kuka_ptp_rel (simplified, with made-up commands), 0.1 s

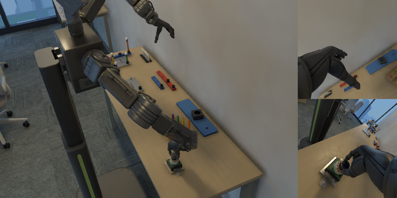R joints 57 79 -109 86 138 -50 -125, 295 -404 74, -1 1 -100, -12 99 1, 10, tips 7 24 105, 19 54 105, 5 38 58, -8 35 52, -18 34 47. L joints 135 16 -114 110 90 -67 93, 474 -16 482, 0 0 -100, -100 0 0, 81, tips 13 10 103, 18 -89 104, 3 -90 105, -11 -90 102, -24 -88 86. Torso joints 877. Base. Camera -116 -1227 1079, 29 76 -58, 90 -42 -9

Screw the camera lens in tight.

R: GRIP(0.4)
